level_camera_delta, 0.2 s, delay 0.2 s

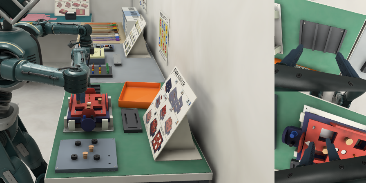R -248 649 1670, -1 100 2, -58 -2 81, 30. L -272 625 2102, 1 100 0, -7 0 100, 86. Base. Camera 763, 1 34 94, 100 -2 0

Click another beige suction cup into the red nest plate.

R526505405499500500500 L500499500 B500500500
